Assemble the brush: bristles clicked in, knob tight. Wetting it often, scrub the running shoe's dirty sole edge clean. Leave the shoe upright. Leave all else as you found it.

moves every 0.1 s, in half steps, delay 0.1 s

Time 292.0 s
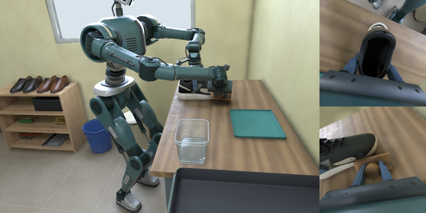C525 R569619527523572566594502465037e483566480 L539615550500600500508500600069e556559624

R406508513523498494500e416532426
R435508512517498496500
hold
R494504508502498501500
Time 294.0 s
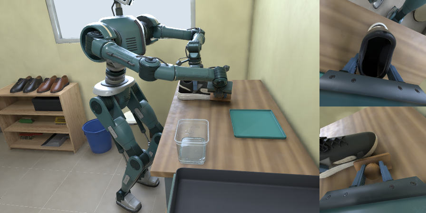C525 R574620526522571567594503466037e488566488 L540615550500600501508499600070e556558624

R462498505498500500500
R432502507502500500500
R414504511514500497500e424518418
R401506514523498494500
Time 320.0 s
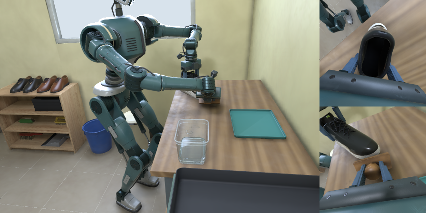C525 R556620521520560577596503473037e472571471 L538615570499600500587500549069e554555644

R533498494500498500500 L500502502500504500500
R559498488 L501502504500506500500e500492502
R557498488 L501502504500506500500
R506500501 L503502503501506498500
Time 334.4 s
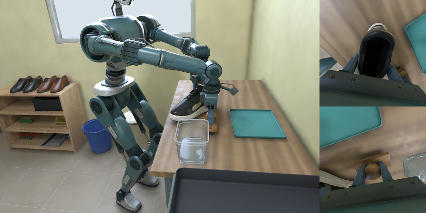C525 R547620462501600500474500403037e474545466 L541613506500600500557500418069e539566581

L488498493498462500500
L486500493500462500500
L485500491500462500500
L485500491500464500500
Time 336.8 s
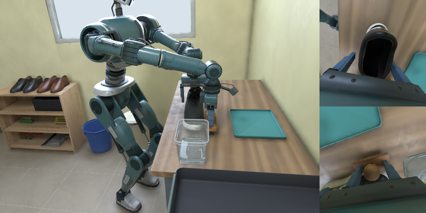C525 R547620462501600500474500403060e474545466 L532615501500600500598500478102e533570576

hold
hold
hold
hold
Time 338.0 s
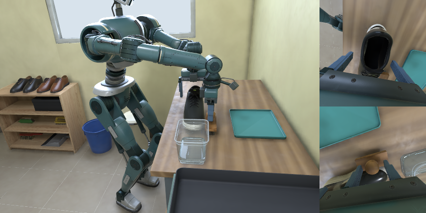C525 R546611462500600500474500403062e473540465 L532604501500600500598500478109e534565575

R485432514 L487420507e495484487
R481432521 L482434513e486504487
R482446519 L488466509e490508492
R492474510 L497492503
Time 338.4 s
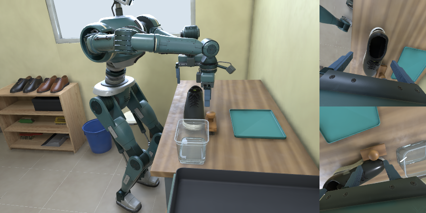C525 R543597466500600500474500403062e468532462 L530590503500600499598500478109e533564573

R499496502 L500502500
hold
hold
hold
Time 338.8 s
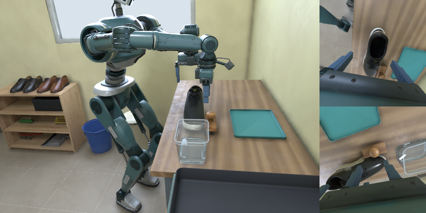C525 R542596467500600500474500403062e468532462 L530590503500600500598500478109e533564573

hold
R500502500
R500502500
hold
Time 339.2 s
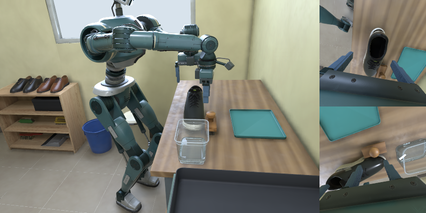C525 R542596467500600500474500403062e468532462 L530590503500600500598500478109e533564573

hold
hold
R500490500e502486501 L500490500e498490499
R500474500e502470501 L500474500e498474499
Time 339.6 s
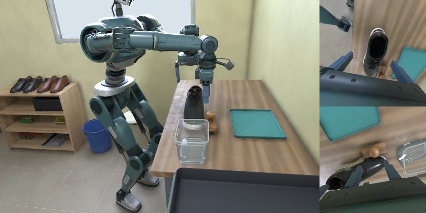C525 R542596466500600500474500403062e468531462 L530590503500600500598500478109e533563573

R500458500e502458501 L500458500e500458500
R500454500e500456502 L500454500e500454500
R500456500e502456501 L500456500e500456500
R500466500e502464501 L500466500e500464500
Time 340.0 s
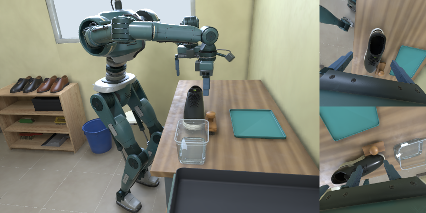C525 R542586466500600500474500403062e468522463 L530580503500600500598500478109e533554573

R500482500 L500484500e500480500
hold
R500502500
hold
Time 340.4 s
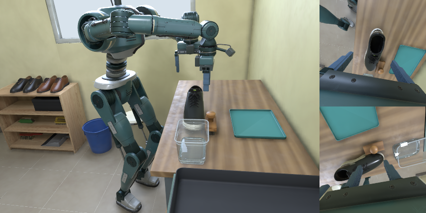C525 R542584466500600500474500403062e468519463 L530578503500600500598500478109e533551573

hold
hold
hold
hold
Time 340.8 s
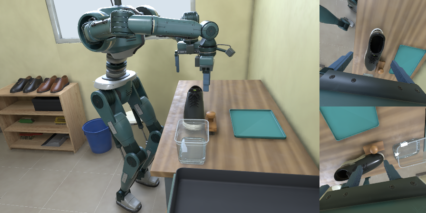C525 R542584467500600500474500403062e468519463 L530578503500600500598500478109e533552573

hold
hold
hold
hold
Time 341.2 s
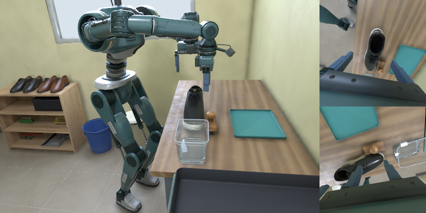C525 R542584466500600500474500403062e468519463 L530578503500600500598500478109e533552573

hold
hold
hold
hold
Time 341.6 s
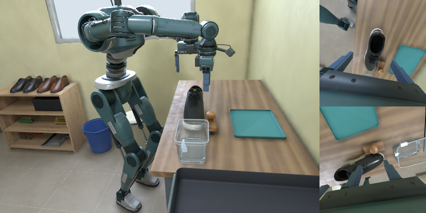C525 R542584466500600500474500403062e468519463 L530578503500600500598500478109e533552573

hold
hold
hold
hold
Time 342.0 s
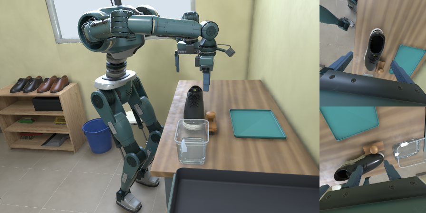C525 R542584466500600500474500403062e468519463 L530578503500600500598500478109e533552573

done
